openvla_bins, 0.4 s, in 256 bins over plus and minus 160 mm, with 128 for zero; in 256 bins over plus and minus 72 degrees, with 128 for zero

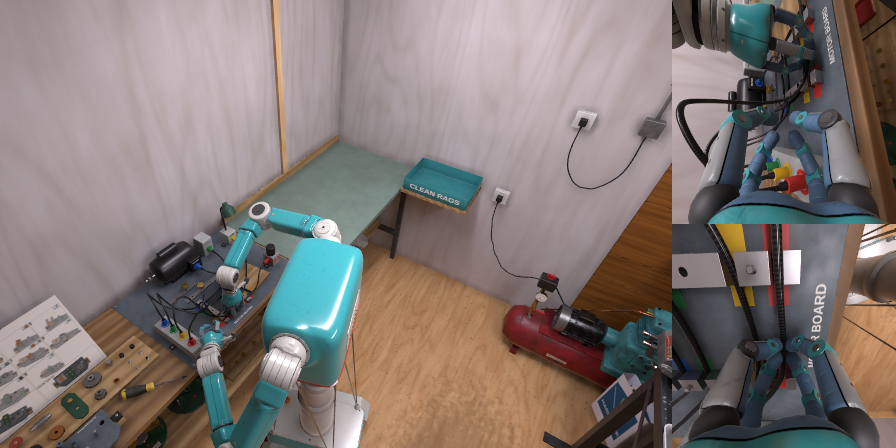R -427 361 1613, -5 76 65, 18 65 -74, 9, tips 0 -11 123, 11 0 123, 0 11 124, -11 0 123. L -469 396 1462, -25 -33 91, 85 37 37, 20, tips 0 17 122, 17 0 121, 0 -17 121, -15 0 121. Base. Camera 2226, 4 -76 -65

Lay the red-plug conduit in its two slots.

128 128 128 128 128 128 0 128 128 128 128 128 128 128 128 128 128 128 128 110 111 142 133 125 127 50 128 133 130 132 128 131 128 123 130 122 128 131 129 128 128
